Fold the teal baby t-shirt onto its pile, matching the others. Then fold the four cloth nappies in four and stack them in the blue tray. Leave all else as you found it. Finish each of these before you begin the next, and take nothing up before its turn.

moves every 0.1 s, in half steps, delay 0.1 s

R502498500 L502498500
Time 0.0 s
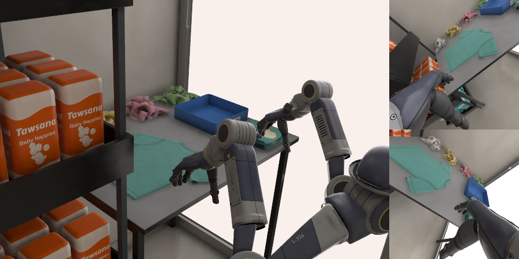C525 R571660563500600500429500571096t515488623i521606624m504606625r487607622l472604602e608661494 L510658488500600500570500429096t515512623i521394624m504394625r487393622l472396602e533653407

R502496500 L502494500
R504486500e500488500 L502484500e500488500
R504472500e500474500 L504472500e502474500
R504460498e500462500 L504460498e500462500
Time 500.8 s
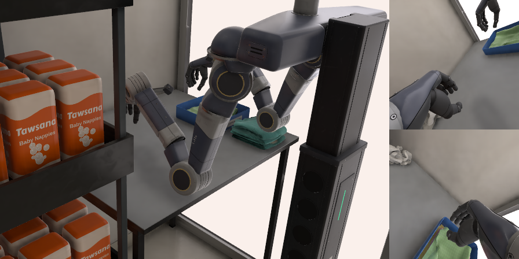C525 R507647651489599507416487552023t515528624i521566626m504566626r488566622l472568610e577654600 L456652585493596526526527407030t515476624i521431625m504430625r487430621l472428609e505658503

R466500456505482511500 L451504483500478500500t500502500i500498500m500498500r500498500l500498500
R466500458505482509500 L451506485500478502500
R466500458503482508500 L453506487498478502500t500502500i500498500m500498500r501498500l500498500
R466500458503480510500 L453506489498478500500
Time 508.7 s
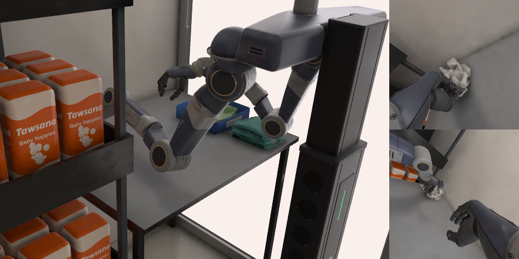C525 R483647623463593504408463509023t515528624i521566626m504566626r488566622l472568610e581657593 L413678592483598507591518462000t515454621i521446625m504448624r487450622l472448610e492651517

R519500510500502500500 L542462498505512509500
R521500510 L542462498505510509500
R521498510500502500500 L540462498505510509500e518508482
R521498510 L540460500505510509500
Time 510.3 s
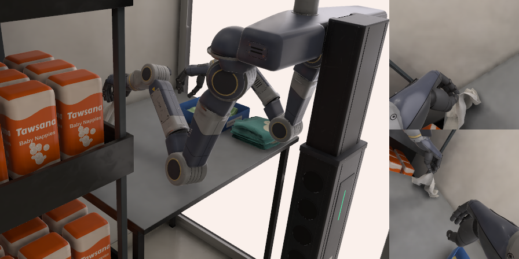C525 R499647633463593506408463513023t515528624i521566626m504566626r488566622l472568610e588658591 L441640595465590528569545443000t515454621i521446625m504448624r487450622l472448610e502656511

L512472503
R504500500
hold
hold
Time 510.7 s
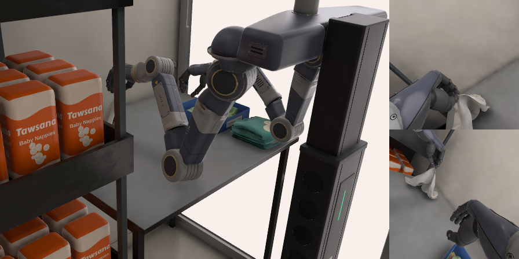C525 R502647634463593506408463514023t515528624i521566626m504566626r488566622l472568610e588659590 L444634596464588531567547443000t515454621i521446625m504448624r487450622l472448610e500655512

R500498498 L502500498
R500496500494500499500t500499500i500501500m500501500r500501500l500502500 L506488499
R498494502482502502500 L510466499502500502500
R498494504474502503500t500498500i500502500m500502500r500502500l500503500 L514450501e468486517
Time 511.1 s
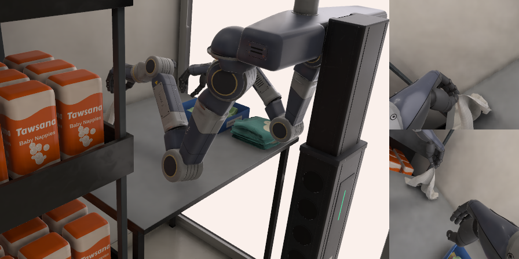C525 R502647634463593504408463515023t515528624i521566626m504566626r488566622l472568610e588658591 L444633596464588531567547443000t515454621i521446625m504448624r487450622l472448610e499655513

R497492506470502503500r500502500 L516446504504500504500e464482519
R497492506470502503500t500497500i500502500m500503500r500503500l500502500 L516446502
R495492506470502503500r500502500 L516446502504500504500
R496492504470502503500t500497500i500502500m500503500r500502500l500502500 L514444501
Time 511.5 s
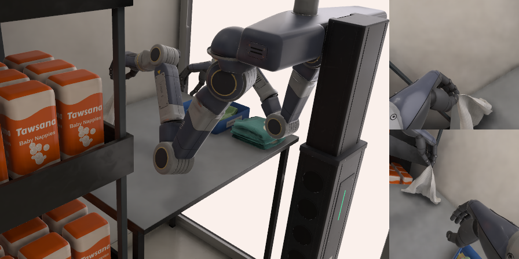C525 R500645634461591485409466524028t515526624i521568626m504568626r487569622l472571610e584657595 L446622597462587533566550444000t515454621i521446625m504448624r487450622l472448610e492651517

R496492504470502503500i500502500 L514446499504500504500
R497494506470504503500t501498500i500503500m500502500r500502500l500503500 L514446499
R498494504472504503500 L512446499504500504500
R496494504472502503500t500498500i500502500m500502500r500503500l500502500 L512446501504500504500
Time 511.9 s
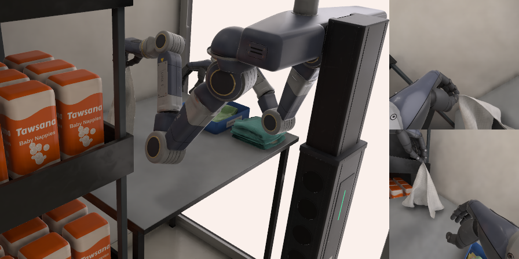C525 R499644635459584465410471533033t515523624i521571626m504571626r487571622l472573610e581656598 L449610597460585535564553445000t515454621i521446625m504448624r487450622l472448610e486646522

R496492504470502503500r500502500 L512446501504500504500
R498494504470502503500t500497500i500502500m500502500r500502500l501502500 L510446501504500504500
R498494504470502503500t500498500 L510446499504500504500
R496494504470502503500t500497500i500502500m500502500r500502500l500503500 L512448499506500505500
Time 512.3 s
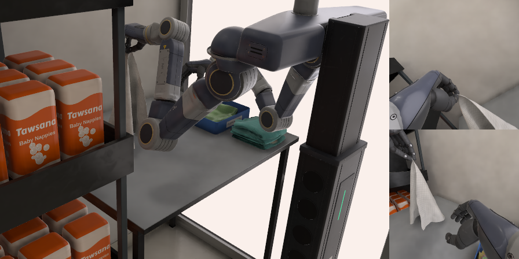C525 R498642635457573447411478541037t515521624i521573626m504573626r487574622l472575610e579654600 L451599598457582537563557447000t515454621i521446625m504448624r487450622l472448610e481639529

R496496504472502503500i500502500 L512448499506500505500
R498496502472504503500t500498500i500502500m500502500r500503500l500502500 L510448499504500504500e476462520
R496494502470504503500i500502500 L510446499503502506500
R496496502470502503500t500498500i500502500m500503500r500502500l500502500 L508446497505500507500
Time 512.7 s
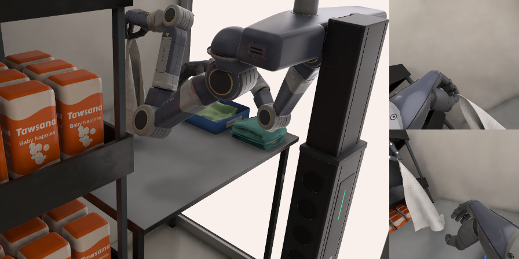C525 R497641636455559433413486547042t515518624i521575626m504575626r487576622l472578610e578653601 L453587599454580540561561448000t515454621i521446625m504448624r487450622l472448610e476632534

R496496502470502503500 L508448499506500505500
R496496504470502503500t500497500i500502500m500503500r500502500l500503500 L508448499506500505500
R496496504470502503500 L510448499505500507500
R498496500476502504500 L508458499
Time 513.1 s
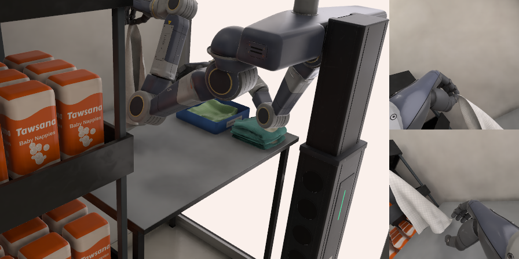C525 R495639636453540422414496550047t515516624i521577626m504578626r487578622l472580610e577653602 L454576599451576543558565451000t515454621i521446625m504448624r487450622l472448610e473624539

L504478498502500502500
hold
R500498498
hold
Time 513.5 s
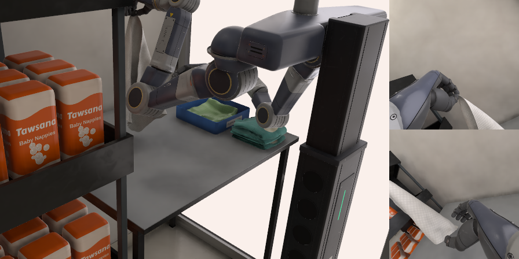C525 R495639636451531418414500551049t515515624i521578626m504579626r487579622l473582610e577653602 L455570599449574544556567452000t515454621i521446625m504448624r487450622l472448610e472620541

hold
R507502491500510500500 L500502500502494502500
R514504483500520500500 L498504502502486504500
R516506477500524500500 L498504502501484506500
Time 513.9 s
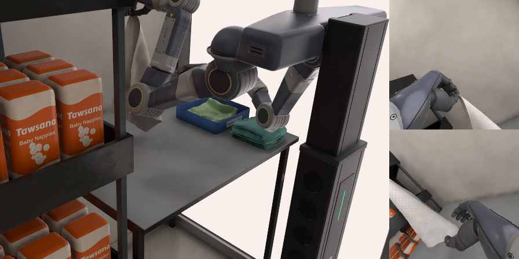C525 R495639636449531420416500554049t515515624i521578626m504579626r487579622l473582610e578653600 L455571599448574543557567453000t515454621i521446625m504448624r487450622l472448610e472620541

R514506479500526500500 L500504502501484506500
R512506479500524500500 L498506504502484504500
R510506479500524502500 L496506504502484504500
R510506479498524502500 L496506504502482504500t502490496
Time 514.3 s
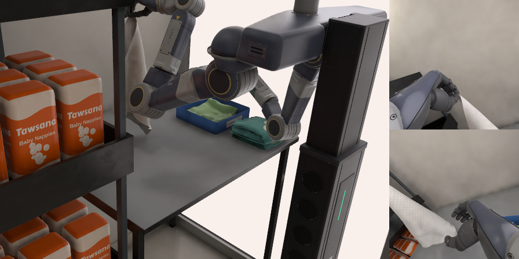C525 R497640632435531431427500569049t515515624i521578626m504579626r487579622l473582610e586658589 L454572600441571537560570461000t515454621i521446625m504448624r487450622l472448610e473621542

R510506479498522500500 L498506504501484506500
R508506479500522502500 L498504504501484506500
R506508478500522502500 L498504504502484504500i499509497
R506508478500522500500 L498506504502484504500
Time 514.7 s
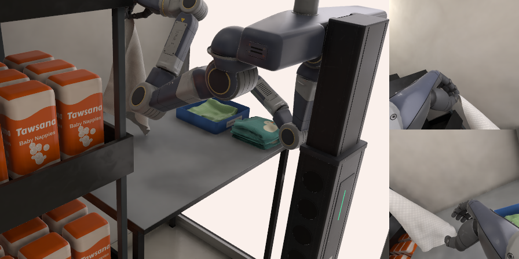C525 R499642628423530443440500580049t515515624i521578626m504579626r487579622l473582610e596660579 L452573601434569530561573469000t515453621i521446625m504448624r487450622l472448610e474621543

R506508478500522500500 L496506504502484504500m501503499
R504508478500522502500 L496506504502484504500t503489495
R502508478500522502500 L498504504503484506500i500509496
R504508478500522502500 L498506504501484506500e500494504
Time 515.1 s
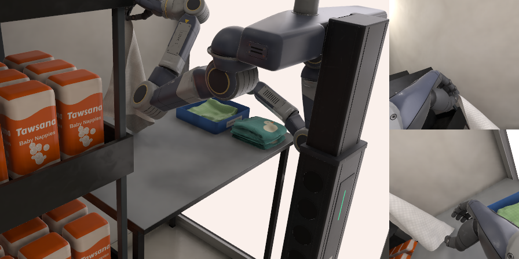C525 R499644625415530457455500589049t515515624i521578626m504579626r487579622l473582610e607660573 L451574602428566522562575478000t514454621i520446625m504448624r487450622l472448610e475621545

R502508478500520502500 L496506504502484504500
R500508478500520502500 L496504504502484504500
R498508476500522502500 L498506504502484504500e515506514
R498510476500522502500 L496506504501484506500
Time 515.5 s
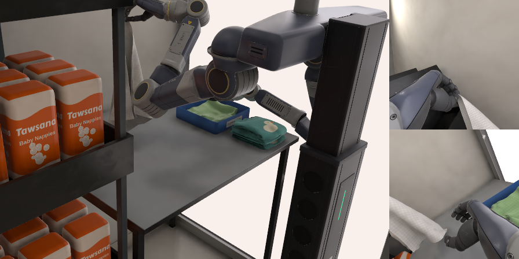C525 R499646621409529471470500595049t515515624i521578626m504579626r487579622l473582610e615659569 L450576602424563514562578486000t515453621i521446625m504448624r487450622l472448610e475620546

R498510476500520502500 L496506504501484506500e519508514
R496510478500520502500 L496504504502484504500
R494510477500520502500 L496506504502484504500e519506514
R494510475500520502500 L496504504503484506500t502490496
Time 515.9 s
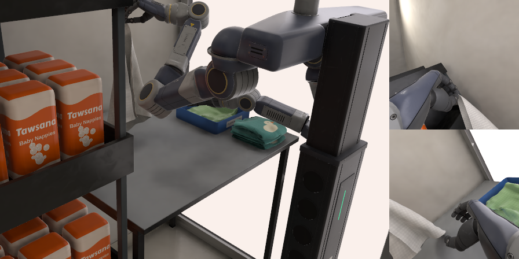C525 R499648616405527486485500599049t515515624i521578626m504579626r487579622l473582610e619657565 L448577603420560505560580494000t515453621i521446625m504448624r487450622l472448610e479621549

R494512475500520502500 L498506504501484506500e521506514
R492510475500520504500e493500493 L498504504502484504500
R492508477500518504500 L498506504502486504500e517502514
R495504485502510502500 L498502502502490504500
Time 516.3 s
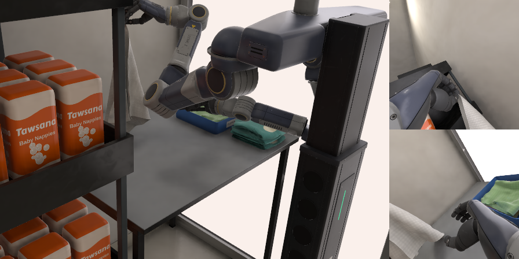C525 R497651611403526500500500600049t515515624i521578626m504579626r487579622l473582610e618657560 L447579604418557496557582503000t515453621i521446625m504448624r487450622l472448610e483622552

R498500496502504502500
hold
hold
hold
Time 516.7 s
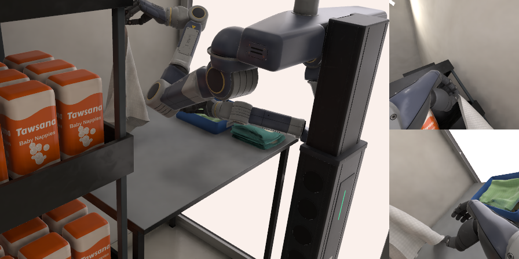C525 R496651610403524505505500600049t515515624i521578626m504579626r487579622l473582610e617657561 L446579605417556492555583506000t515453621i521446625m504448624r487450622l472448610e484622553

R509494507499492492500 L496498476e505516490
R519488514499484486500 L490494455500502498500e510530483
R523482514501482486500 L489494447e512534481
R523482514501482486500 L491494445e510532481
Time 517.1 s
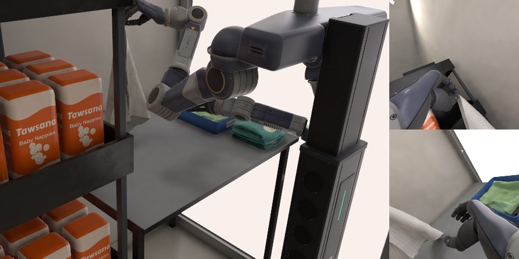C525 R498650612404529499499500600049t515515624i521578626m504579626r487579622l473582610e618657561 L445579600418556493556583505000t515453621i521446625m504448624r487450622l472448610e485626551

R521484516502480484500 L489494447500500500500e502524480
R519484514504480484500 L489494449
R519486512504482484500 L489494447500500498500
R521488512506482484500 L489494447
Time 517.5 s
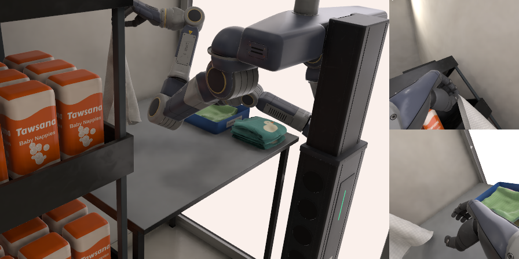C525 R502647615409540487485499599049t515515624i521578626m504579626r487579622l473582610e619657564 L443577589418557494556582505000t515453621i521446625m504448624r487450622l472448610e486631547

R521488510507482487500 L489494447500502498500
R521490510507484487500 L491494449
R519492510508484485500 L491494449
R519492512510484485500 L489494449
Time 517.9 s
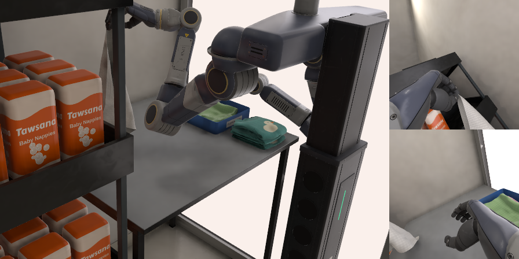C525 R507645617416550477472497596049t515515624i521578626m504579626r487579622l473582610e616658566 L441577577419558495558581504000t515453621i521446625m504448624r487450622l472448610e484634542

R521494510509484487500 L489494447500500498500
R521496510511486487500 L492494457
R521496510511486487500 L506496505
R521498508511486487500 L521502556500502500500
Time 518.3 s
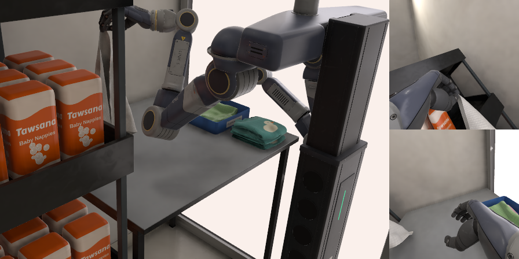C525 R511645620425560472461494592049t515515624i521578626m504579626r487579622l473582610e612659568 L438576567419559495559581504000t515453621i521446625m504448624r487450622l472448610e483636538

R523498510514484485500 L526506579
R525498511516484485500 L526510579500502498500
R523496506516484485500 L525512573500504498500
R522496504516484485500 L525516569500504498500e512486525
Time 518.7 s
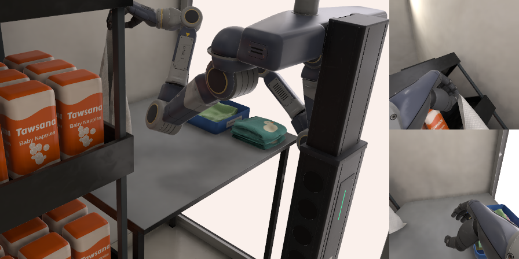C525 R516645622435571471449489586049t515515624i521578626m504579626r487579622l473582610e607660571 L442577582420559496559580503000t515453621i521446625m504448624r487450622l472448610e485633544

R520496504517484486500 L524518565500504498500
R520498504517486488500 L520518560500506496500
R522498504519486488500 L521522556500506496500
R522498502521484488500 L519524552500506496500
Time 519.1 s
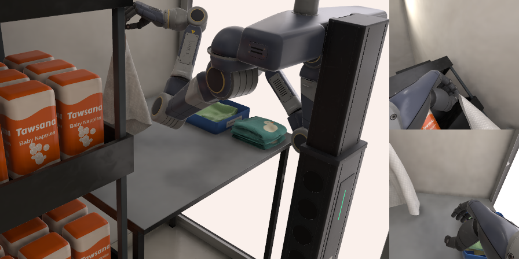C525 R521645623446580474439484577049t515515624i521578626m504579626r487579622l473582610e604661574 L447581597421561499561579501000t515453621i521446625m504448624r487450622l472448610e489631550

R518496500521484490500 L519530550500506496500
R516496500521484490500 L517536548501508494500
R516498498523484490500 L516544544501510492500
R516500498525486492500 L514550542499510490500
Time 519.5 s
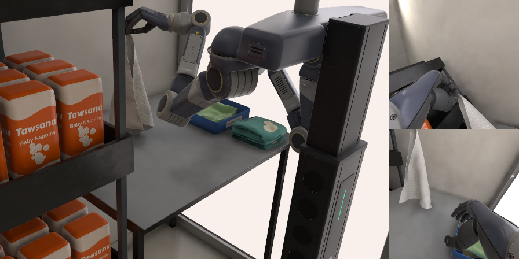C525 R526644625456588482428478566049t515515624i521578626m504579626r487579622l473582610e602661575 L451588609423564502564577498000t515453621i521446625m504448624r487450622l472448610e493631553

R517500496525484492500 L514554540499512490500
R517500496527484493500 L515554536501512490500
R515502495529484495500 L513554533499512490500
R515502493529482495500 L513552529499510490500t502489495
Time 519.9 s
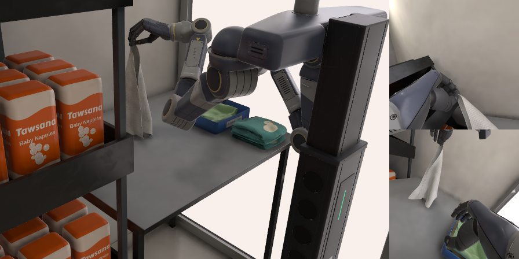C525 R529645625463593495420471552049t515515624i521578626m504579626r487579622l473582610e604661574 L454600618428569508569572493000t515453621i521446625m504448624r487450622l472448610e496634552

R515502491531482495500 L511552527499510492500
R513502493530484497500 L509554527499512492500
R509502495518490498500 L510554525499512490500
L510556521499512490500
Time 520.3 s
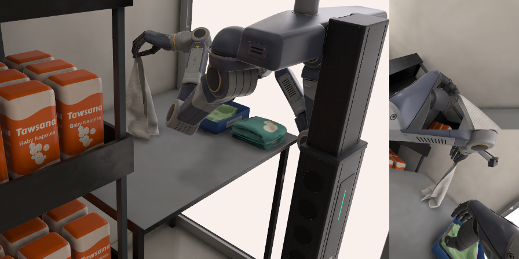C525 R532646625465593511413463534049t515515624i521578626m504579626r487579622l473582610e609660568 L456612625434574513573567486000t515453621i521446625m504448624r487450622l472448610e499637551

L508556521499512492500
L506558521497512492500
L508558519497514490500
L508560519497514490500
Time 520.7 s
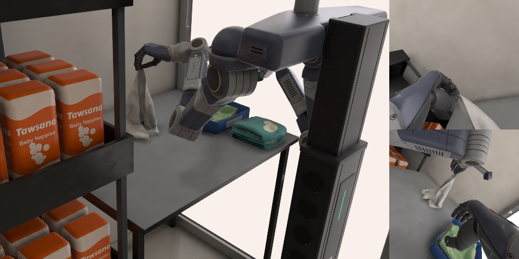C525 R533646625465593513413463532049t515515624i521578626m504579626r487579622l473582610e609660568 L458625631441579517576562478000t515453621i521446625m504448624r487450622l472448610e501640548

L506558517497512492500e497512486
L508558517497512492500e497510486
L508558519499512492500
L508558519497514492500
